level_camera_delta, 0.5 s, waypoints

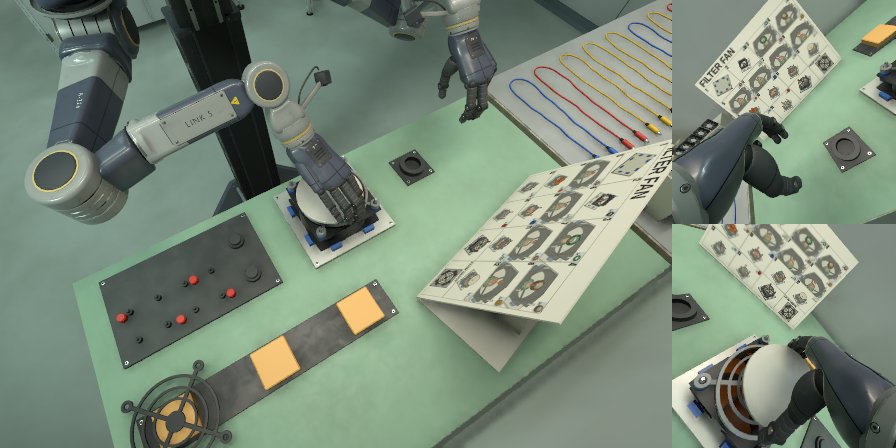R -10 578 377, 0 100 0, 77 0 -64, 96, tips 15 -24 116, 21 117 118, 4 117 120, -12 114 118, -29 105 102. L 248 534 568, 0 100 -1, -51 1 86, 62, tips 15 -8 124, 23 -85 125, 6 -85 125, -10 -40 66, -22 -39 60. Base. Camera 680, 0 88 47, 100 0 0

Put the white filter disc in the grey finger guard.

R506510520500500500500t499503501i499495502m501495502r501496501l500500500 L500500500500500500500t500500500i500500500m500500500r500500500l500500499 B500500500
